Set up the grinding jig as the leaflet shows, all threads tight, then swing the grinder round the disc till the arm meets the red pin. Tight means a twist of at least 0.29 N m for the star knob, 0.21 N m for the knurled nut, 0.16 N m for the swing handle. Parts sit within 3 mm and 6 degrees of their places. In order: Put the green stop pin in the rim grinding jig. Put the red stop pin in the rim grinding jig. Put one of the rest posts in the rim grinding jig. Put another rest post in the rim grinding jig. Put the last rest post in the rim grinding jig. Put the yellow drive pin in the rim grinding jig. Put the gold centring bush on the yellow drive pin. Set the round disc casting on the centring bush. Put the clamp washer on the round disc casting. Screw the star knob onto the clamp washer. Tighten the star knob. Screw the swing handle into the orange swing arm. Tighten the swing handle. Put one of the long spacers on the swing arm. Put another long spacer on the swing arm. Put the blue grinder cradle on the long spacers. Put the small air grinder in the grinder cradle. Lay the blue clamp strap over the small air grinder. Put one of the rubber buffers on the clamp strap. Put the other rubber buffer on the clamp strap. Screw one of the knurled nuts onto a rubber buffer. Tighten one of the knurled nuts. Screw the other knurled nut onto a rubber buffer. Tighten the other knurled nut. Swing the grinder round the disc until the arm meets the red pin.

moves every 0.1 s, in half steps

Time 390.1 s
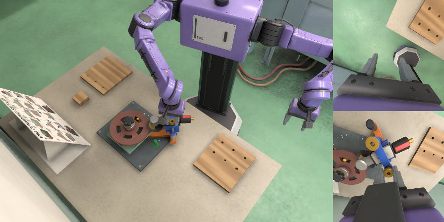C555 R497740403500600500598500478027e468680481 L618738395500600500409500543059e671702456

R500500500500642500500
R500500500500642500500
R500500500500642500500
R500500500500642500500
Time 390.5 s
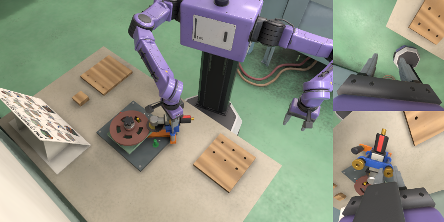C555 R497740403500600500541500409027e467681481 L618738395500600500409500543059e671702456

R500500500500642500500
R500500500500642500500
R500500500500642500500
R500500500500642500500
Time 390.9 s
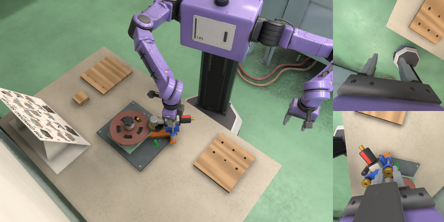C555 R497740402500600500460500408027e467682481 L618738395500600500409500543059e671702456

R500500500500642500500
R500500500500642500500
R500500502500634500500
R500500502500596500500
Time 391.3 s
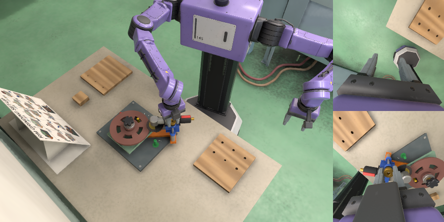C555 R497740402500600500406500467027e467682481 L618738395500600500409500543059e671702456

R500500502500552500500
hold
hold
hold
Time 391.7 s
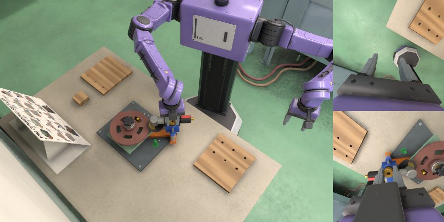C555 R497740402500600500401500489027e466683481 L618738394500600500409500543059e671702456

R500500502500454500512
R500500502500406500500
R500500500500368500500
R498498500500360500500
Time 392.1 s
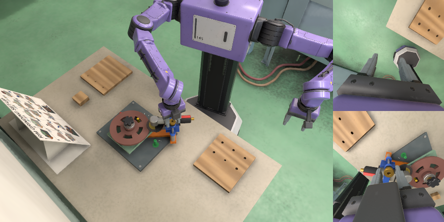C555 R497741403500600500409500460039e466682481 L618738395500600500409500543059e671702456

R498498498500358500500
R500498500500358500500
R500500500500358500500
R500500500500358500500
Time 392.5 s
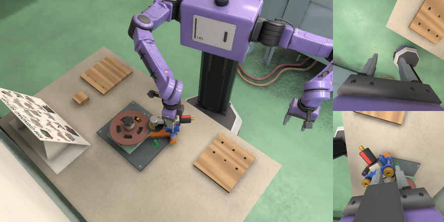C555 R497740403500600500468500405039e467682481 L618738395500600500409500543059e671702456

R500500500500358500500
R500500500500356500500
R500500500500358500500
R500500500500358500500
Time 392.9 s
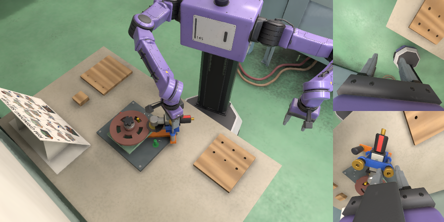C555 R497740402500600500558500418039e467681481 L618738395500600500409500543059e671702456

R500500500500358500500
R498500500500358500500
R498500500500358500500
R498498502500358500500
